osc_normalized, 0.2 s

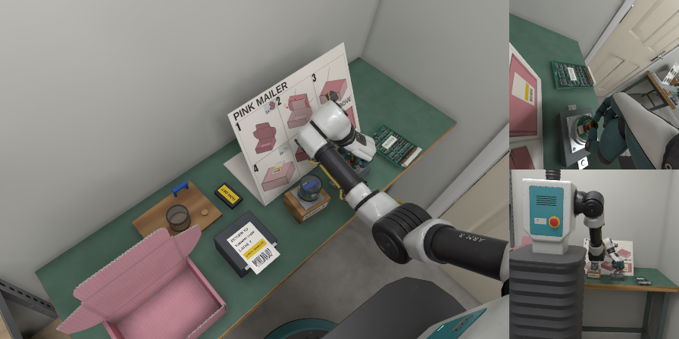R 452 -368 891, 0 0 -100, -58 -81 0, 5, tips 17 32 106, 18 60 107, 6 45 62, -10 43 56, -22 41 51. Base. Camera 148 205 1738, 44 -32 -84, -57 -82 1

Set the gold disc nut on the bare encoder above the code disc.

[0.007, 0.004, 0.000, 0.000, -0.001, 0.071, 0.95, -0.012, -0.053, 0.028, -0.010, 0.059, 0.035, 0.000, 0.000, 0.000, 0.000, 0.000, 0.000, 0.000, 0.000, 0.000, 0.000, 0.000, 0.000]
